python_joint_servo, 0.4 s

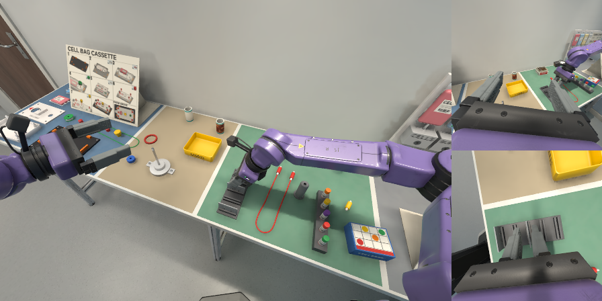R joints 90 50 81 116 66 67 -14, 478 -82 82, 19 38 -91, 89 -47 0, 23. L joints 139 99 46 130 -35 -30 130, 484 212 303, 59 -79 -16, -81 -57 -13, 94. Torso joints 760. Base. Camera 128 -9 624, 66 -8 -75, -11 -99 0
right.servo_j([1.569, 0.881, 1.413, 2.031, 1.150, 1.164, -0.238])
right.gripper.move(0.023)
left.servo_j([2.430, 1.732, 0.795, 2.270, -0.613, -0.532, 2.273])
left.gripper.move(0.094)
torso.move(0.760)
base.move(0.000, 0.000, 0.000)

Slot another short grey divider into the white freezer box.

right.servo_j([1.526, 0.873, 1.387, 2.014, 1.117, 1.113, -0.220])
